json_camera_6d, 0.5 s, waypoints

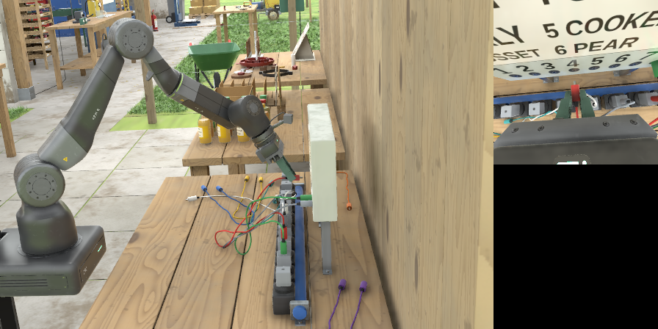R 125 30 1814, 57 80 22, -8 32 -94, 15. Base. Camera 794, -7 -95 -31
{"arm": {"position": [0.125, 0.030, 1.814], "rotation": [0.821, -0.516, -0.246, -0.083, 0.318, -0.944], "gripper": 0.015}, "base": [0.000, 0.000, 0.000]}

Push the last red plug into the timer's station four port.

{"arm": {"position": [0.148, 0.029, 1.812], "rotation": [0.823, -0.516, -0.238, -0.078, 0.311, -0.947], "gripper": 0.000}, "base": [0.000, 0.000, 0.000]}
